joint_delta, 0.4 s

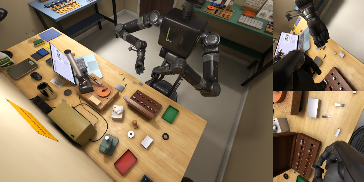R joints 39 56 -60 142 -146 65 7, 369 -83 936, 50 84 -23, 21 -37 -90, 0, tips 17 36 106, 19 56 108, 7 44 66, -10 42 59, -22 41 54. L joints 58 33 -44 117 82 -86 -35, 394 53 998, 23 -4 -97, 17 99 0, 9, tips 15 -30 125, 15 -64 125, 6 -44 74, -9 -40 66, -21 -39 60. Torso joints 297. Base. Camera 943 254 1712, -45 -30 -84, -60 80 4

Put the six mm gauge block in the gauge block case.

R461472465507335455444501t500503498i501497498m500500500l500500500 L500500500500500500500501t500500500i500500500m500500500r500500500l500500500 B500500500
